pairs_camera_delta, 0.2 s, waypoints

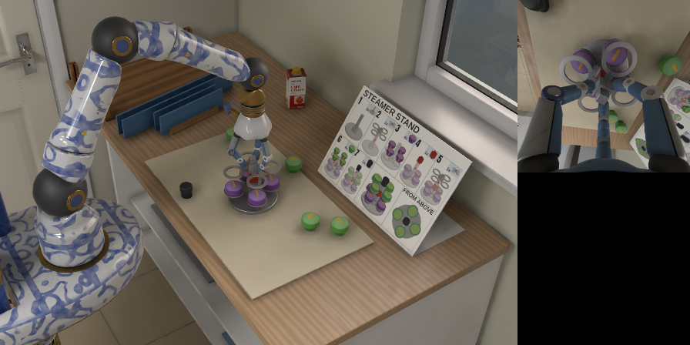R -14 -28 1724, 0 78 63, 97 -14 18, 32, tips 0 -23 146, 21 12 146, -21 12 146. Camera 1192, 0 -78 -63

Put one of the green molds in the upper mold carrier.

position x=+5 y=-21 z=-20 rotation rx=+0.0 ry=-0.4 rz=-0.3 grip=+8 thumb thumb_x=+0 thumb_y=-4 thumb_z=+0 index index_x=+3 index_y=+2 index_z=+0 middle middle_x=-3 middle_y=+2 middle_z=+0
